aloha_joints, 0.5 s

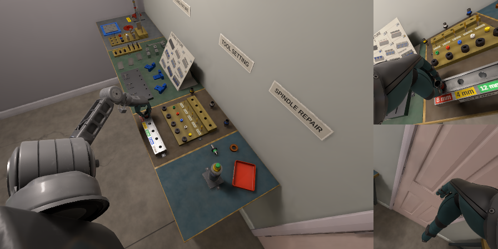R joints -1 70 49 136 85 -107 31, 344 -400 484, 0 0 -100, 100 0 0, 96, tips 15 -12 123, 21 106 124, 4 106 125, -13 107 122. L joints -31 24 56 93 66 -64 -40, 248 670 52, 5 -7 -100, -98 -20 -3, 10, tips 15 -31 125, 24 -60 126, 6 -52 124, -10 -43 56. Torso joints 691. Base. Head 63 56. Camera 192 64 785, 25 50 -83, 89 -45 0
[-0.536, 0.424, 0.976, 1.615, 1.154, -1.119, -0.702, 0.10, 0.015, -0.031, 0.125, 0.024, -0.060, 0.126, 0.006, -0.052, 0.124, -0.010, -0.043, 0.056, -0.026, 1.218, 0.857, 2.366, 1.484, -1.872, 0.535, 1.00, 0.015, -0.012, 0.123, 0.021, 0.106, 0.124, 0.004, 0.106, 0.125, -0.013, 0.107, 0.122, 0.691, 0.000, 0.000, 0.000, 1.104, 0.976]

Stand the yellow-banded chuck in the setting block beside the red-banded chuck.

[-0.488, 0.487, 0.946, 1.647, 1.064, -1.139, -0.518, 0.33, 0.015, -0.024, 0.125, 0.023, -0.070, 0.126, 0.006, -0.069, 0.125, -0.010, -0.042, 0.061, -0.025, 1.218, 0.857, 2.366, 1.484, -1.872, 0.536, 1.00, 0.015, -0.012, 0.123, 0.021, 0.106, 0.124, 0.004, 0.106, 0.125, -0.013, 0.107, 0.122, 0.691, 0.000, 0.000, -0.001, 1.103, 0.976]
